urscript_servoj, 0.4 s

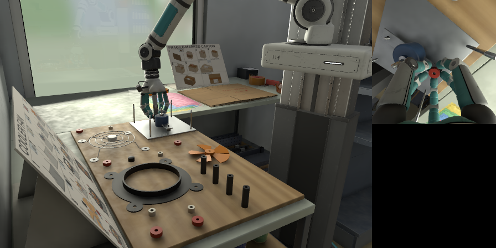R joints 63 58 87 10 42 54, 340 -476 871, 5 17 -98, -56 -81 -17, 29, tips 0 -22 147, 21 -7 147, 13 18 147, -13 18 146, -22 -7 146. Torso joints 809. Base. Camera 1072 445 1243, -66 -67 -33, -71 70 1
servoj([1.0942, 1.0126, 1.5239, 0.1792, 0.7393, 0.9372])
rq_move(209)
set_thumb([0.000, -0.022, 0.147])
set_index([0.021, -0.007, 0.147])
set_middle([0.013, 0.018, 0.147])
set_ring([-0.013, 0.018, 0.146])
set_little([-0.022, -0.007, 0.146])
set_torso([0.809])
set_base([0.000, 0.000, 0.0000])

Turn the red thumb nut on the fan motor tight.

servoj([1.0933, 1.0134, 1.5220, 0.1754, 0.7398, 0.9394])
rq_move(225)
set_thumb([0.000, -0.017, 0.147])
set_index([0.016, -0.005, 0.147])
set_middle([0.010, 0.014, 0.147])
set_ring([-0.009, 0.012, 0.146])
set_little([-0.016, -0.005, 0.146])
set_base([0.000, 0.000, -0.0001])
